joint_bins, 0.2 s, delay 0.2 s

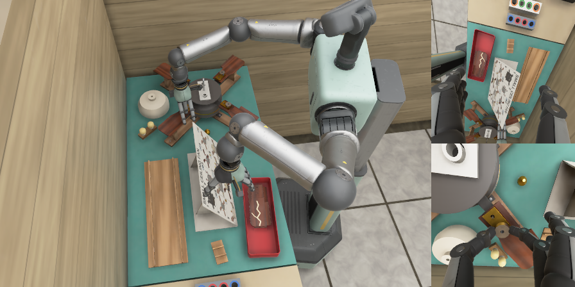R joints 82 17 -95 50 -79 2 10, 649 -171 148, -3 4 -100, -40 91 5, 20, tips 0 -21 145, 23 78 144, 0 17 146, -23 86 142. L joints 164 59 -148 121 -84 32 -24, 408 382 442, 0 0 -100, 94 35 0, 126, tips 0 76 145, 23 -74 147, 0 -74 147, -23 -74 147. Torso joints 854. Base. Camera 393 962 1565, 5 -55 -83, -100 -9 0

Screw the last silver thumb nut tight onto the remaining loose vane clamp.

120 133 146 136 124 110 217 12 128 128 128 128 128 128 128 128 128 128 128 128 128 128 128 128 128 128 128 255 128 128 128 128 128 128 128 128 128 128 128 128 128 128 128 128
